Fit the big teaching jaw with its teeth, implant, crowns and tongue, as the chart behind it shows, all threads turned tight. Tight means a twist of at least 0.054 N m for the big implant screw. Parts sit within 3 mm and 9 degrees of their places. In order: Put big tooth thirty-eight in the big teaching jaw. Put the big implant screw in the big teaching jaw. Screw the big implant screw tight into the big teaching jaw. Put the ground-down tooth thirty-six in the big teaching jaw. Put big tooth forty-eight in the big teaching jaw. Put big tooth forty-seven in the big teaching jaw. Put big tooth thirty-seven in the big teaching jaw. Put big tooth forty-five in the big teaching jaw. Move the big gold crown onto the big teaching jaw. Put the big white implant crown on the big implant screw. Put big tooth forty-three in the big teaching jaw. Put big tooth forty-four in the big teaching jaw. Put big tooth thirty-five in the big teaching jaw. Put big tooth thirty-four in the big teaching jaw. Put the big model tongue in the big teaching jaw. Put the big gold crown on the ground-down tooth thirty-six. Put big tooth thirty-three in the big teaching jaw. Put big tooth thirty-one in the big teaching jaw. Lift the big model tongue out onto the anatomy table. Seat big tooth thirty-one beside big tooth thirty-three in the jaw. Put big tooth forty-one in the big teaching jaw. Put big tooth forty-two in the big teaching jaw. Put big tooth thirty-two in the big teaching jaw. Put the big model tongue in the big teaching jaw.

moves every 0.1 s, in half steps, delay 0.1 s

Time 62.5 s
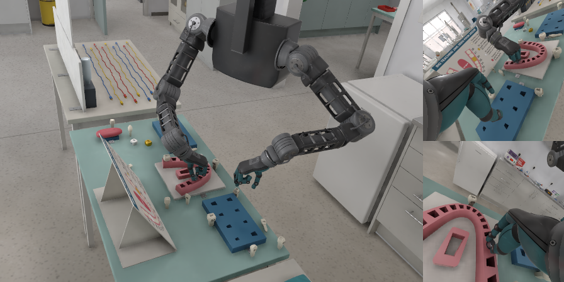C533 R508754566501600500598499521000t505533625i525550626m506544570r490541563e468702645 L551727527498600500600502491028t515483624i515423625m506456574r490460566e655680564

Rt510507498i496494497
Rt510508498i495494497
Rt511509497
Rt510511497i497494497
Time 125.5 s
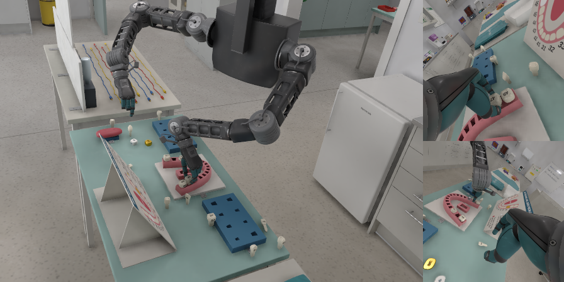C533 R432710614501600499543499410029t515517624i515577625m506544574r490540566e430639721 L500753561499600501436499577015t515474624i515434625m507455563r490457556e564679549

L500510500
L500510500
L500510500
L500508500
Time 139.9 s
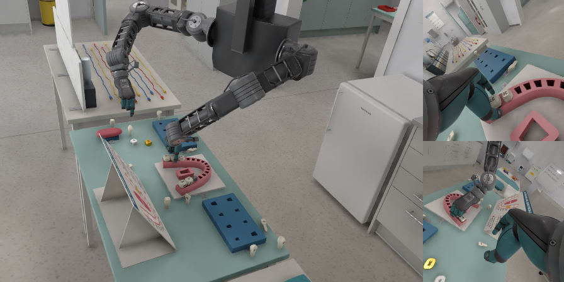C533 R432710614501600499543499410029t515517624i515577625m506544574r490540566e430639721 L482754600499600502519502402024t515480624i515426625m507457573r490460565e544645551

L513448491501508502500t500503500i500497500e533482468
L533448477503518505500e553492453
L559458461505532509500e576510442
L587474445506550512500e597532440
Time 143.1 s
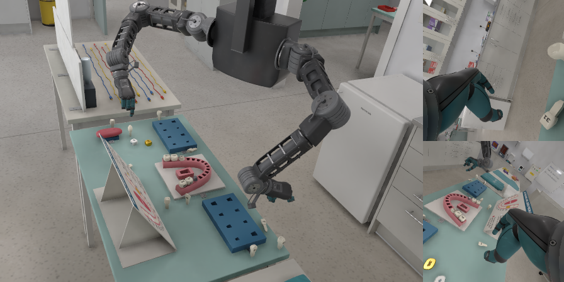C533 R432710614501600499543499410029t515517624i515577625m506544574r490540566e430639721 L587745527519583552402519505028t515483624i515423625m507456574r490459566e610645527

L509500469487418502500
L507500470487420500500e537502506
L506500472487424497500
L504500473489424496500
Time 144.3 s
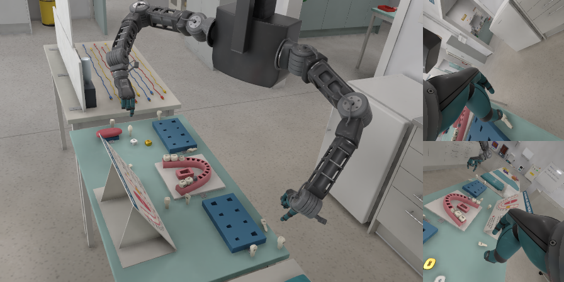C533 R432710614501600499543499410029t515517624i515577625m506544574r490540566e430639721 L588746512469592522472513405028t515483624i515423625m507456574r490459566e633648534

hold
L498500496499512498500
L495498491496528497500
L492498479493550495500
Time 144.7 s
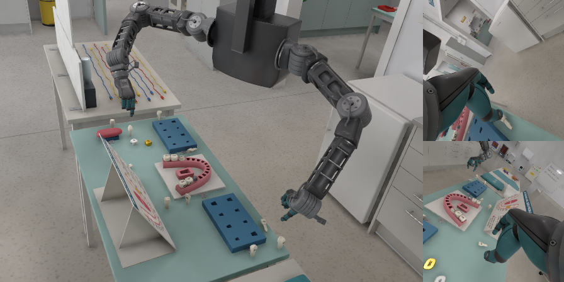C533 R432710614501600499543499410029t515517624i515577625m506544574r490540566e430639721 L588746512471593523466513407028t515483624i515423625m507456574r490459566e632648533

L491496473489570492500
L490496471487580493500
L490496471486582494500
L493496472485584496500
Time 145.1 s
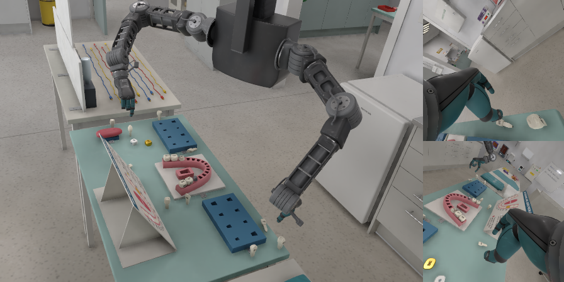C533 R432710614501600499543499410029t515517624i515577625m506544574r490540566e430639721 L587745506490596526421508439028t515483624i515423625m507456574r490459566e620646529

L490496471486584498500
L491496473484582499500
L492498475485582501500e518492504
L494498474485586505500e538498510
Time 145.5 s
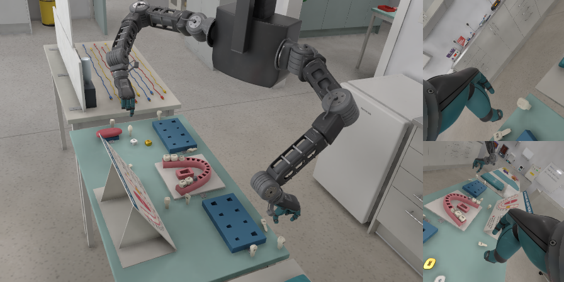C533 R432710614501600499543499410029t515517624i515577625m506544574r490540566e430639721 L585744500503599516400504495028t515483624i515423625m507456574r490459566e619643528

L495498473486588507500e552502514
L495496473487586509500e558498518
L498500474489582510500e565502523
L497508477492570511500e558500522
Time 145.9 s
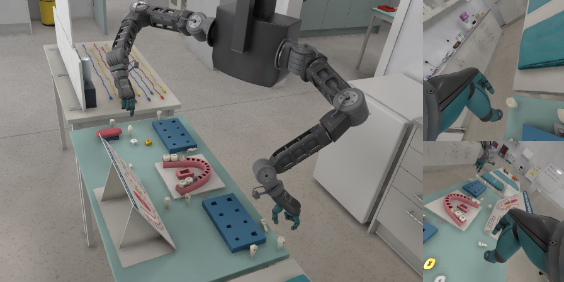C533 R432710614501600499543499410029t515517624i515577625m506544574r490540566e430639721 L584744495504600506413501549028t515483624i515423625m507456574r490459566e627643531

L500520482494558510500t500497500i500504500e543504519
L501534488495536507500t500495500
L502548495497518504500t500497500
L501554497t500496500i500503500
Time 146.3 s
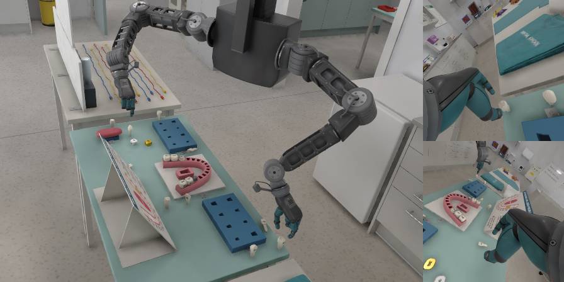C533 R432710614501600499543499410029t515517624i515577625m506544574r490540566e430639721 L584749491499600501436499576023t515479624i515427625m507456574r490459566e636644534

L500550500t500501500i500501500
L502538499500500500500t500501500
L500522500t500496500i500505500
L501510502t500496500
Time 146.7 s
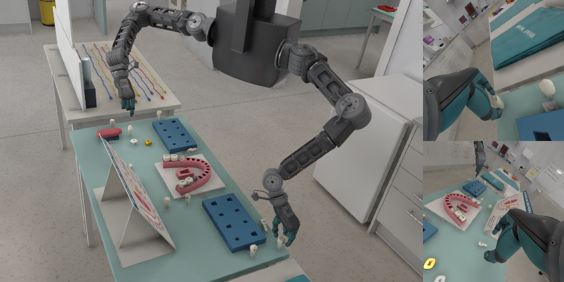C533 R432710614501600499543499410029t515517624i515577625m506544574r490540566e430639721 L584758491499600501437499578022t515479624i515428625m507456574r490459566e632648533

L500502500t500496500i500505500
Lt500496500i500505500
Li500505500
Lt500496500i500505500
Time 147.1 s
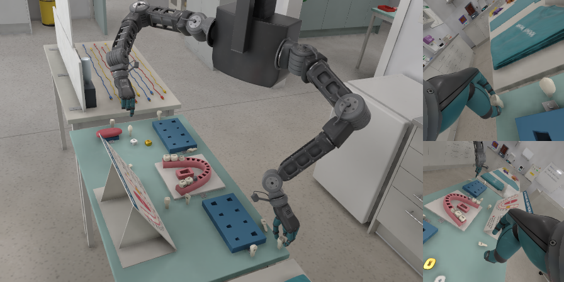C533 R432710614501600499543499410029t515517624i515577625m506544574r490540566e430639721 L584759491499600501437499578013t515473624i515435626m507456574r490459566e631648533

Lt500501500i500501500
Lt500496499i501505499
Lt500491498i501509497m500500497r500500497
Lt501488497i502511496
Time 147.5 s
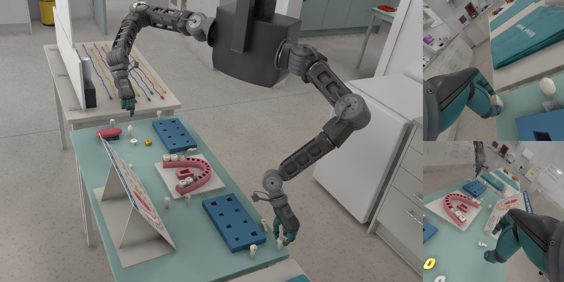C533 R432710614501600499543499410029t515517624i515577625m506544574r490540566e430639721 L584759491499600501437499578011t515473624i515437625m507456573r490459565e631648533

Lm500500497r500500497
Lt501488497i501510497m500500497r500500497
Lm500500497
Lm500500497r500500497
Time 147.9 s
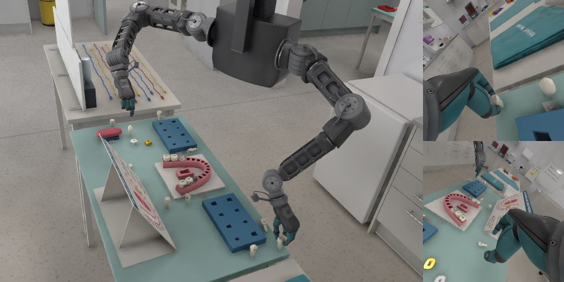C533 R432710614501600499543499410029t515517624i515577625m506544574r490540566e430639721 L584759491499600501437499577011t515472624i515438625m507456570r490459561e631648533

hold
L500498500i502511497m500500497r500499497
L500488500
L500472500
L500448500m500500497r500499498
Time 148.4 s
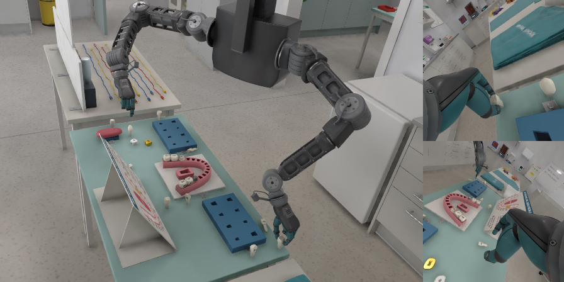C533 R432710614501600499543499410029t515517624i515577625m506544574r490540566e430639721 L584758491499600501437499578011t515472624i516438625m507456566r490459558e632648533

L500428504
L491422513
L478430527500498500500
L455450548
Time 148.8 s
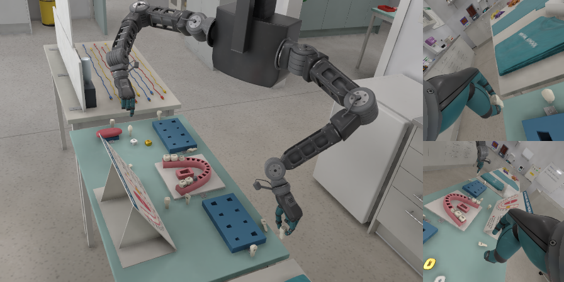C533 R432710614501600499543499410029t515517624i515577625m506544574r490540566e430639721 L583744492499600500437499578011t515472624i516438625m507456563r490458556e638643536

L435470571503496501500e467492483
L417486589
L408494598500496500500
L405500604500496500500
